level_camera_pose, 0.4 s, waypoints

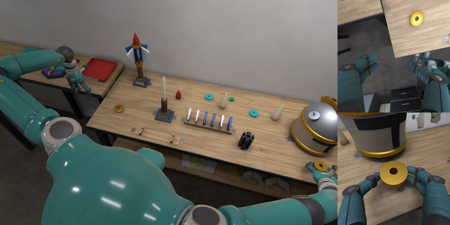R 717 908 418, 45 52 73, 85 2 -53, 53, tips 0 -36 146, 12 35 147, -12 34 147. L -451 751 765, 0 100 1, 85 0 -53, 68, tips 0 43 146, 12 -42 147, -12 -42 147. Base. Camera 948, 0 77 64, 100 0 0
R679727355545552573585502447053t500500500i500500500m500500500 L387688441500600501585500447068t500500500i500500500m500500500 B500500500

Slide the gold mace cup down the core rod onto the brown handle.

R678720355544552573585502448051
